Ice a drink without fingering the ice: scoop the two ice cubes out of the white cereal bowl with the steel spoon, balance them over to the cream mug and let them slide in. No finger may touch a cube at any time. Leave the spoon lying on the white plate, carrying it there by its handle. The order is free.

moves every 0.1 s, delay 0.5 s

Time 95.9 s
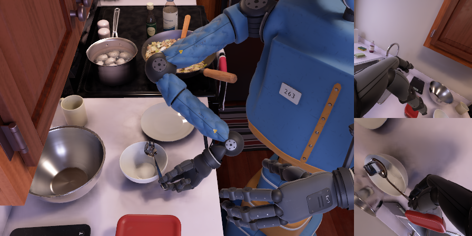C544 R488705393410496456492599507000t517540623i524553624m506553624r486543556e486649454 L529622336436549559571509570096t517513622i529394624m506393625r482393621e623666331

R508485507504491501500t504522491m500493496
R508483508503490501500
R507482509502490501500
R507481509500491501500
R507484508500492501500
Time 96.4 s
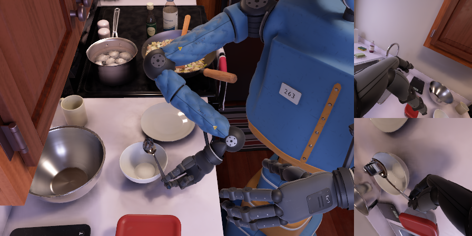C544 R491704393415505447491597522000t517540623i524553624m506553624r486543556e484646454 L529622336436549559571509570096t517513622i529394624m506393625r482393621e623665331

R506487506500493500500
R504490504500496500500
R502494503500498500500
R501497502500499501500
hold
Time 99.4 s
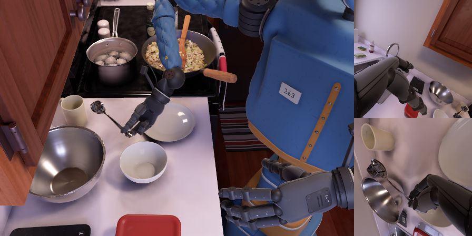C544 R455694433441506419481596522000t517540623i524553624m506552624r486543556e491627529 L529622336436549559571509570096t517513622i529394624m506393625r482393621e623665331

R489502508
R493501506
R496500504
hold
hold
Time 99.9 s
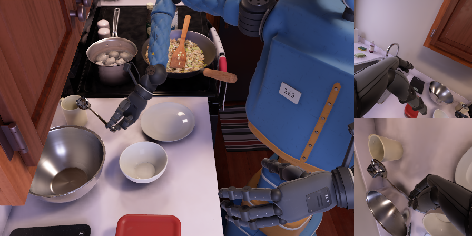C544 R443697441443507418480596522000t517540623i524553624m506552624r486543556e493627533 L529622336436549559571509570096t517513622i529394624m506393625r482393621e623665331

hold
hold
hold
R502498499
R503498499500499501500
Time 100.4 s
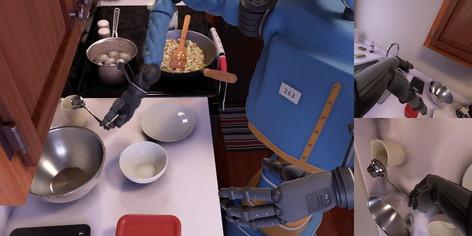C544 R438699444443507418480596522000t517540623i524553624m506552624r486543556e494627533 L529622336436549559571509570096t517513622i529394624m506393625r482393621e623665331

R502498499
hold
hold
R501497500500501499500
R501496499498501498500
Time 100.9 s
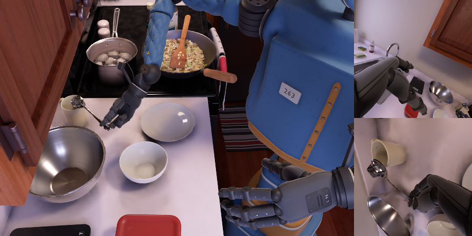C544 R438699444443507418480596522000t517540623i524553624m506552624r486543556e494627533 L529622336436549559571509570096t517513622i529394624m506393625r482393621e623665331

R500494498496502497500
R499492497495503496500
R499490496494503495500
R499490496493503494500
R498489496493504494500
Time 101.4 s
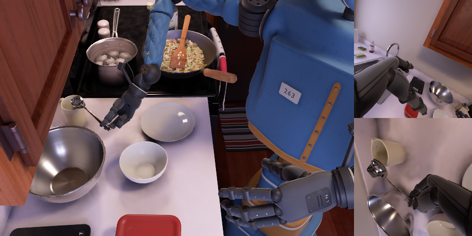C544 R438698444443507418480596521000t517540623i524553624m506552624r486543556e494627533 L529622336436549559571509570096t517513622i529394624m506393625r482393621e623665331

R497489496493504494500
R498490496492504494500
R498490497492504494500
R497489498493503495500
R496489498493503496500
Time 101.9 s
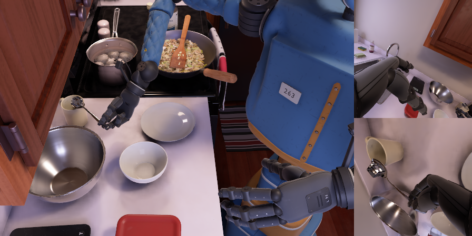C544 R437695442439504421490599512000t517540623i524553624m506552624r486543556e494626534 L529622336436549559571509570096t517513622i529394624m506393625r482393621e623665331

R497489499493504496500
R497489499493504496500
R496489499492504496500
R496489499492504496500
R496490499493504496500
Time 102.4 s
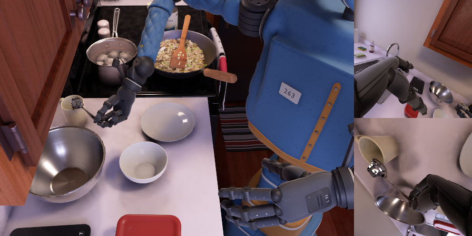C544 R435690440434500425502600498000t517540623i524553624m506552624r486543556e495626535 L529622336436549559571509570096t517513622i529394624m506393625r482393621e623665331

R496490499493503496500
R496490500493503496500
R496490501493504496500m500494497
R496490501493504496500
R496490501493504497500
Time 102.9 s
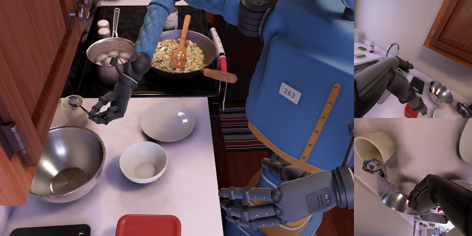C544 R432685440428495431510598483000t517540623i524553624m506552624r486543556e495625535 L529622336436549559571509570096t517513622i529394624m506393625r482393621e623665331

R496490501493504497500
R496490501493504496500
R496490501493504497500
R497492501494503498500
R498494501496502498500
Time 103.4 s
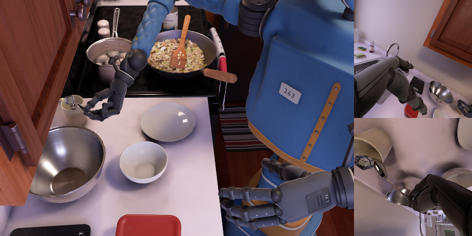C544 R428680440423492437516594469000t517540623i524553624m506553624r486543556e496625536 L529622336436549559571509570096t517513622i529394624m506393625r482393621e623665331

R499495501
R501497500499501500500
hold
hold
hold
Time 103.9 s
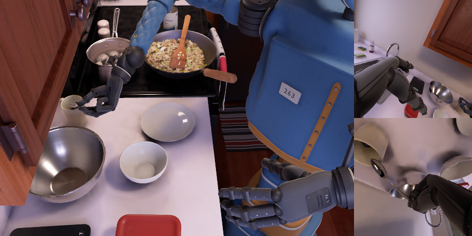C544 R425676441418489444519588456000t517540623i524553624m506553624r486543556e496625536 L529622336436549559571509570096t517513622i529394624m506393625r482393621e623665331

R504496500501499500500
R506493499502499500500
R510490497503498499500
R515487496504498498500
R521488498506497497500e506499505
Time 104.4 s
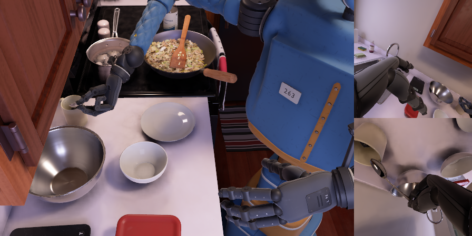C544 R425675441417489445519586454000t517540623i524553624m506553624r486543556e496625536 L529622336436549559571509570096t517513622i529394624m506393625r482393621e623665331

R527491500509496495500e507500507
R533497501512496493500
R537503503513496492500
R540509506515496491500
R541512508516496490500
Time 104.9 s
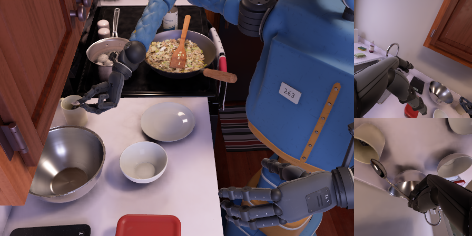C544 R428672440418493443522588458000t517540623i524553624m506553624r486543556e498624538 L529622336436549559571509570096t517513622i529394624m506393625r482393621e623665331

R541513507516496490500
R540513507516496490500
R540514507516496490500
R540513507516497490500
R540514507517497490500
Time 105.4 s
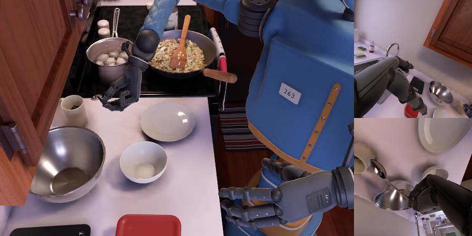C544 R446673441423517438537591480000t517540623i524553624m506553624r486543556e502623542 L529622336436549559571509570096t517513622i529394624m506393625r482393621e623666331

R540514507517496490500
R538515507516497491500
R535517507515498491500
R531521507514498490500
R526524506513498490500
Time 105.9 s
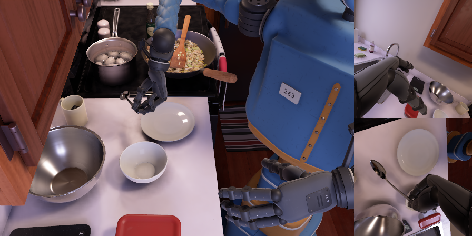C544 R471683446436552444555582513000t517540623i524553624m506553624r486543556e499623539 L529622336436549559571509570096t517513622i529394624m506393625r482393621e623666331

R520527506511498491500
R516529506510499492500e487507480
R512527505508499494500e489506482
R509523504506499495500e491505483
R507520503504500496500e494506488
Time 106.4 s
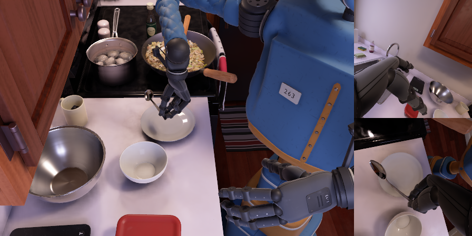C544 R488693450449574457566566535000t517540623i524553624m506553624r486543556e492625531 L529622336436549559571509570096t517513622i529394624m506393625r482393621e623666331

R504515502502500498500
R503510501501500499500
R502506501
R501503500
R501502500
